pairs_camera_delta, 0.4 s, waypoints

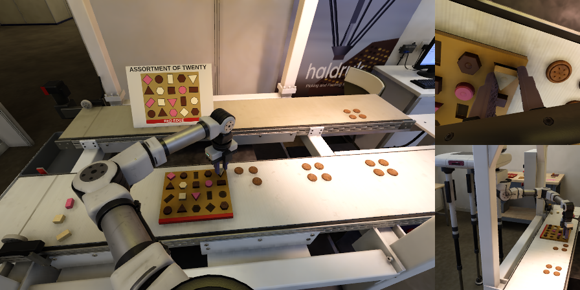R 14 92 756, 0 75 67, 82 -38 43, 27. Base. Head -4 42. Camera 618, 0 -74 -67

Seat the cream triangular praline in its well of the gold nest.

position x=+0 y=+9 z=+9 rotation rx=+0.2 ry=+0.2 rz=+0.2 grip=+15 | base forward=+0 left=+0 turn_left=+0.0 | head pan=+0.0 tilt=+0.2
